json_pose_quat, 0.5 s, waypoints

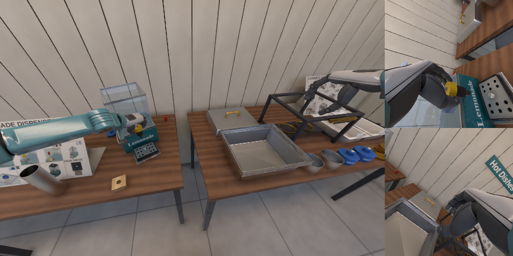R 552 -337 403, 30 8 -95, 92 25 31, 47, tips 15 16 125, 21 78 126, 4 78 125. L 607 332 186, 35 27 -90, -85 49 -18, 42, tips 15 -19 124, 21 -75 125, 4 -76 125. Base. Head 6 40. Camera 156 10 603, 76 9 -65, 11 -99 0
{"right": {"position": [0.552, -0.337, 0.403], "rotation": [0.095, 0.600, 0.785, 0.122], "gripper": 0.047, "thumb": [0.015, 0.016, 0.125], "index": [0.021, 0.078, 0.126], "middle": [0.004, 0.078, 0.125]}, "left": {"position": [0.607, 0.332, 0.186], "rotation": [0.227, -0.503, 0.834, 0.028], "gripper": 0.042, "thumb": [0.015, -0.019, 0.124], "index": [0.021, -0.075, 0.125], "middle": [0.004, -0.076, 0.125]}, "base": [0.000, 0.000, 0.000], "head": [0.112, 0.704]}

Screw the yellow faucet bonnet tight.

{"right": {"position": [0.552, -0.337, 0.402]}, "left": {"position": [0.613, 0.332, 0.187], "rotation": [0.199, -0.805, 0.546, 0.119], "thumb": [0.015, -0.018, 0.124], "index": [0.020, -0.074, 0.125], "middle": [0.004, -0.075, 0.125]}}
